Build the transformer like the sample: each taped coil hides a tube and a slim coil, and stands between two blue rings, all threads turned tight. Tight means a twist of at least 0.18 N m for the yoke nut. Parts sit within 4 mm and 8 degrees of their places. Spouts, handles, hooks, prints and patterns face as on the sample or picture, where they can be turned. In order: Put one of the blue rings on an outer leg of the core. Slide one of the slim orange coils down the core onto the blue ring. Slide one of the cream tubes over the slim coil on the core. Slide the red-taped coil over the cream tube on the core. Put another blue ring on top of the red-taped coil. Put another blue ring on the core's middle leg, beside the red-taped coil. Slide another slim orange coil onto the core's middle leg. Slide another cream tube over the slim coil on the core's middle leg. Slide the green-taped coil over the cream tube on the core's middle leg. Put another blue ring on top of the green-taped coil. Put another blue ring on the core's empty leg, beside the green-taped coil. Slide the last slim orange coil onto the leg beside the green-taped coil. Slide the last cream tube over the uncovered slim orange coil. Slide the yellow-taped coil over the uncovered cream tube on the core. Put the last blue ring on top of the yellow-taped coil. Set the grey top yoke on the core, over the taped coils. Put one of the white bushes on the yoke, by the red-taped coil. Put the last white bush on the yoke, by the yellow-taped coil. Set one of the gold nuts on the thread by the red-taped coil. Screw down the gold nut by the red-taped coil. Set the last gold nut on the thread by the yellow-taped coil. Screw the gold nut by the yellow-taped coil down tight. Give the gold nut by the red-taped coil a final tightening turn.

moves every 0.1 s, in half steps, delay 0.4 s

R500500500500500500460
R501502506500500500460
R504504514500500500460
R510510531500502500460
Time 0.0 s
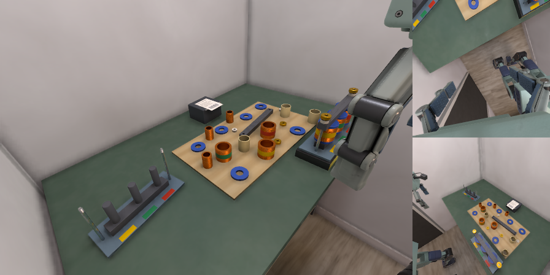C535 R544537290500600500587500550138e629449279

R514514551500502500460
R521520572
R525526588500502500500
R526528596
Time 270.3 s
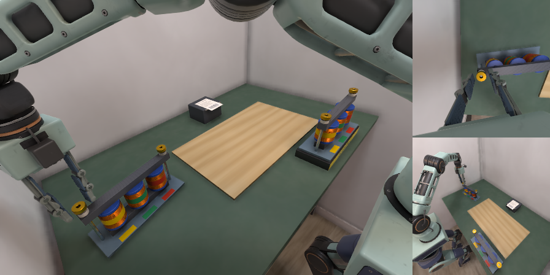C535 R422579313500600500539500592041e508493312

R500500500500398500500
R500500502500396500500
R500500502500398500500
R500500500500398500500
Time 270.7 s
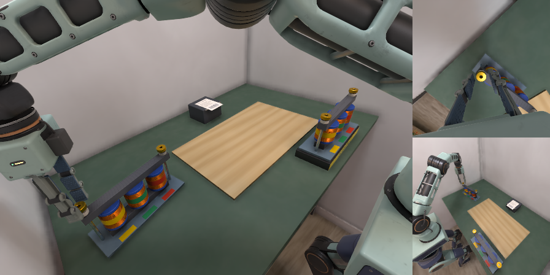C535 R422579313500600500462500593041e508495316

R500500498500398500500
R500500500500396500500
R500500500500396500500
R500500500500398500500
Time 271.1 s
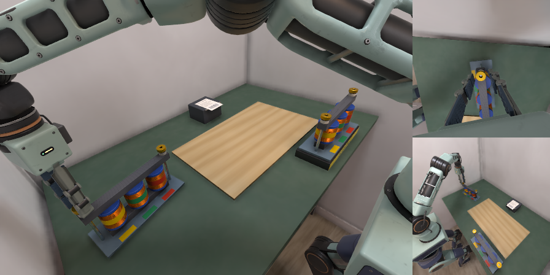C535 R422579313500600500408500539041e508496319

R500500500500398500500
R500500500500404500500e502512516
R500500500500442500500
R500500500500480500500
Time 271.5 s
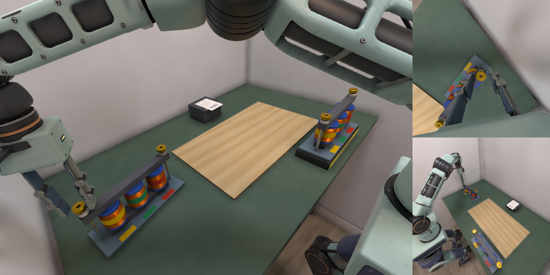C535 R422579313500600500408500462041e508498322

hold
R500500500498500500476
hold
hold
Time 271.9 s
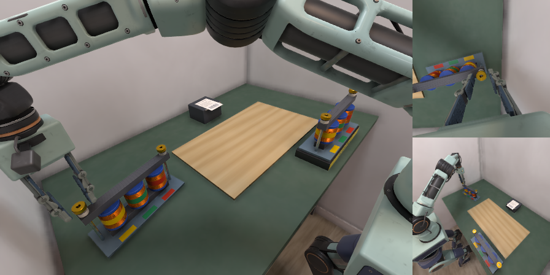C535 R422579313500600501442501419041e508500325

hold
hold
hold
R500500500502508500500
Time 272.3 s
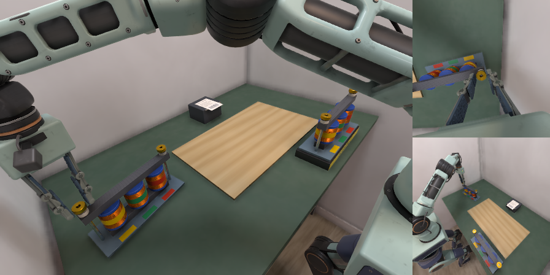C535 R422579313500600500442500418027e508500325

R500500500502544500500
R500500500500582500500
R500500500500600500500
R500500500500602500500
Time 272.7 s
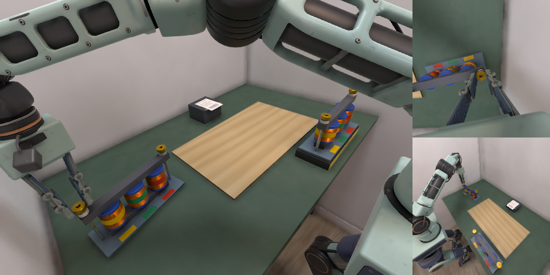C535 R422579313500600500441500419026e508500325

R500500500500602500500
R500500498500604500500
R500500498500604500500
R498500498500602500500e499496490
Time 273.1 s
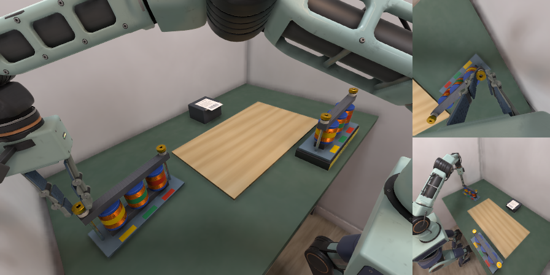C535 R422579313500600500405500468026e509498323

R498500500500602500500
R498500500500602500500
R498500500500602500500
R498500500500604500500
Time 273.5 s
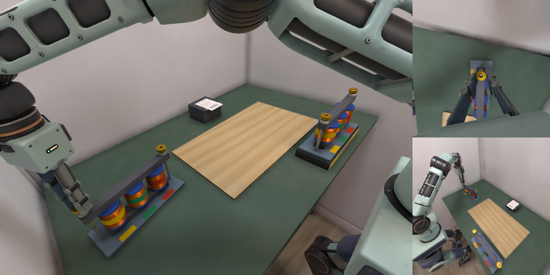C535 R422579313500600500410500544025e509496320

R498500500500602500500
R496500500500604500500
R496500500500602500500
R496500502500602500500
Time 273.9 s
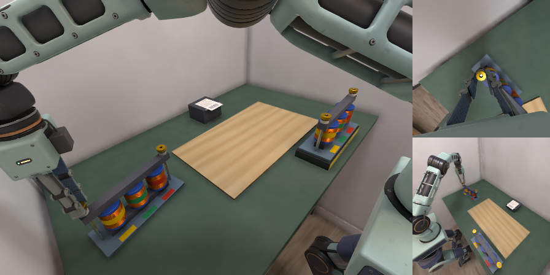C535 R422579313500600500467500595025e509494317

R496500502500602500500
R496500502500604500500
R498500502502602500500
R498500502502596500515
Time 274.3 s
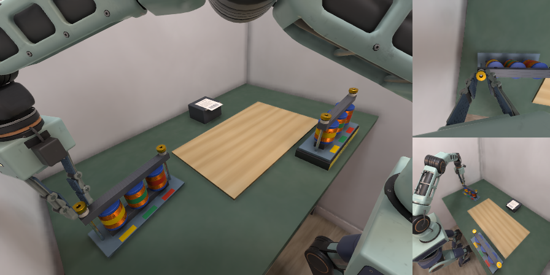C535 R422579313500600500544500590025e508493313

R498500502502560500500
R498500502502522500500
hold
hold
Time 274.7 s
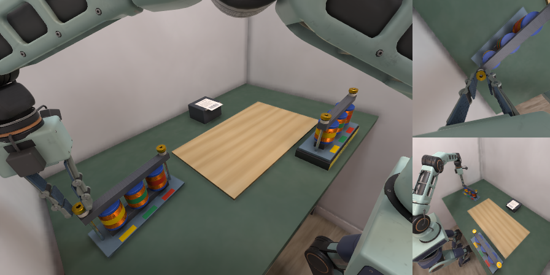C535 R422579313500600499594500534025e508493309

hold
hold
R502500500500492500500
R502500500500456500500
R500500500500418500500
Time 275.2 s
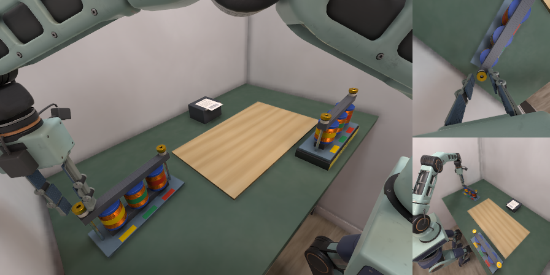C535 R422579313500600500599500516041e508493307

R498500502500402500500e501506526
R500500502500398500500
R500500500498398500500
R500500498498398500500
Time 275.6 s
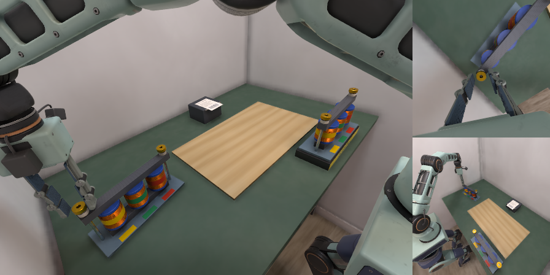C535 R422579313500600500592500538041e508492308

R500500500500396500500
R500500500500396500500
R500500500500396500500
R500500500500398500500
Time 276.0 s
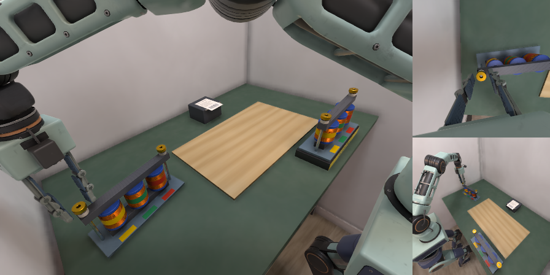C535 R422579313500600500539500592041e508493313

R500500500500398500500
R500502500500398500500
R500502502500398500500
R500500500500398500500
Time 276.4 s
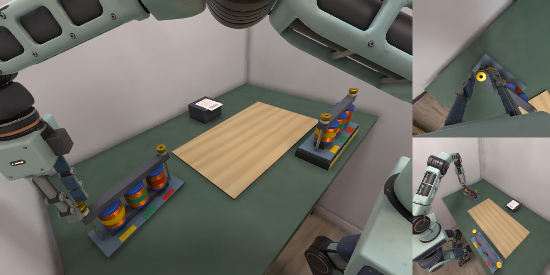C535 R422579313500600500462500592041e508495316

R500498498500396500500
R500500500500398500500
R500502502500398500500
R500500500500398502500e502508520
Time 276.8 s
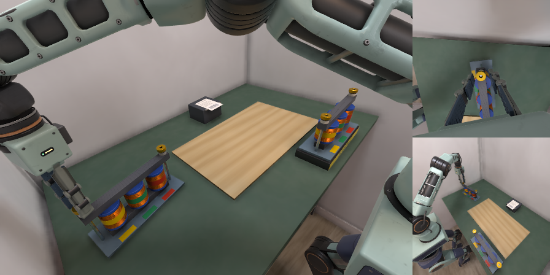C535 R422579313500600500408500539041e508496319

R500500500500398502500
R500500500500404500500
R500500500500440500500
R500500500500478500500
